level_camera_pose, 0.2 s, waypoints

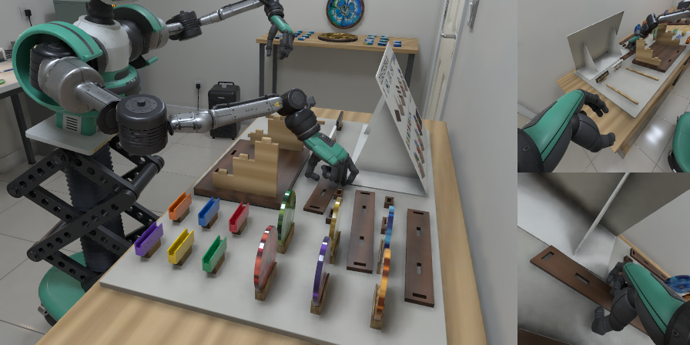R 175 490 889, 0 100 0, 92 0 -38, 33, tips 15 14 109, 16 80 110, 6 44 74, -10 40 66, -21 39 59. L 61 312 1523, -26 92 -28, -73 0 69, 40, tips 15 -19 125, 23 -74 125, 6 -74 125, -10 -40 66, -22 -39 59. Base. Camera 501, 0 46 89, 100 -1 0
R544623472500600500592500462033t500500500i500500500m500500500r500500500l500500500 L515578631474592472427500569040t500500500i500500500m500500500r500500500l500500500 B500500500

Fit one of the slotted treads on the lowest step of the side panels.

Ri499500501m500499500r499500499
